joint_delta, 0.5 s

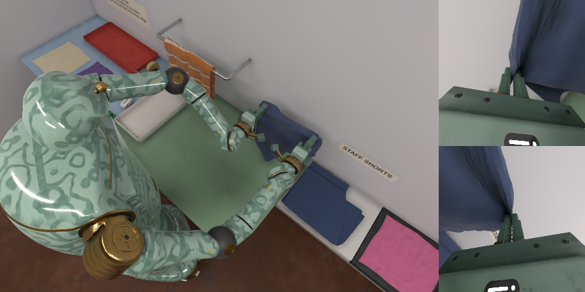R joints 47 13 -36 60 -158 3 -80, 733 -115 308, 92 39 0, 0 -1 100, 4. L joints 87 0 -125 70 46 -113 73, 648 93 305, 92 40 -1, -1 -1 -100, 8. Torso joints 443. Base. Camera 207 -428 1129, 21 46 -86, 90 -43 -1

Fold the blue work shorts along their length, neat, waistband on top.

R500500500498501498501499 L499499499497499499501496 B467578499
